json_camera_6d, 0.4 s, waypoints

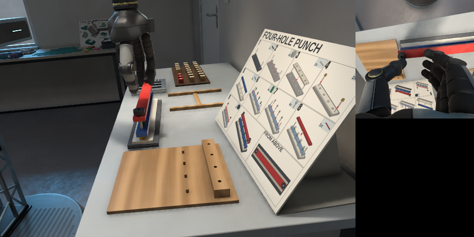R -109 -101 719, 8 91 40, 13 -41 90, 40, tips 0 -33 176, 30 30 178, 0 31 178, -30 30 178. Base. Camera 360, -8 -91 -40
{"arm": {"position": [-0.109, -0.101, 0.719], "rotation": [-0.988, 0.024, 0.152, 0.129, -0.411, 0.902], "gripper": 0.040, "thumb": [0.000, -0.033, 0.176], "index": [0.030, 0.030, 0.178], "middle": [0.000, 0.031, 0.178], "ring": [-0.030, 0.030, 0.178]}, "base": [0.000, 0.000, 0.000]}

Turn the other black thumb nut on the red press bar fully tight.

{"arm": {"position": [-0.108, -0.084, 0.682], "rotation": [-0.923, 0.222, -0.313, -0.374, -0.344, 0.861], "gripper": 0.040, "thumb": [0.000, -0.033, 0.176], "index": [0.030, 0.030, 0.178], "middle": [0.000, 0.030, 0.178], "ring": [-0.030, 0.031, 0.178]}, "base": [0.000, 0.000, 0.000]}
